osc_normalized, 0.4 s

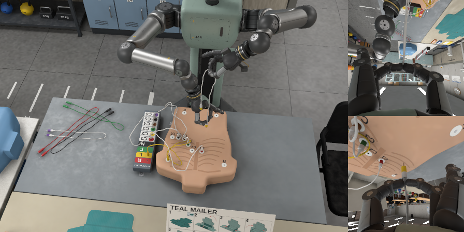R 577 33 198, 32 43 -84, -82 58 -1, 1, tips 0 -12 130, 23 88 140, 0 6 132, -23 86 142. L 581 16 550, 7 -75 -66, 100 7 2, 0, tips 0 2 128, 23 -86 142, 0 -13 129, -23 -77 146. Base. Camera 1559 21 1571, -59 -9 -81, -13 99 -2

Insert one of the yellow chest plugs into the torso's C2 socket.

[0.255, -0.145, -0.014, 0.000, 0.015, 0.011, 1.00, 0.000, 0.000, 0.000, 0.000, -0.033, 0.020, 0.000, 0.000, 0.000, 0.000, 0.000, 0.000, 0.001, -0.003, -0.048, 0.000, 0.000, 0.000, 1.00, 0.000, 0.000, 0.000, 0.000, 0.000, 0.000, 0.000, 0.000, 0.000, 0.000, 0.000, 0.000, 0.000, 0.000, 0.000]
